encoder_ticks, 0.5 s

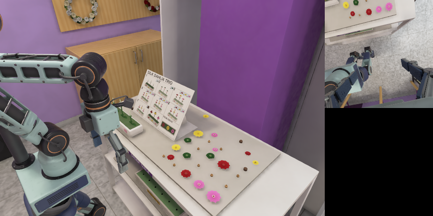R joints -10 -28 -59 108 -24 88 -44, 123 -312 350, 0 0 -100, 0 -100 0, 138. Torso joints 374. Base. Camera -63 -790 819, 55 65 -53, 75 -66 -4
1935,1726,1380,3281,1775,3044,1543,138,374,0,0,2048

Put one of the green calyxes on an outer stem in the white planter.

1934,1726,1379,3281,1776,3043,1543,138,374,6,-8,2048
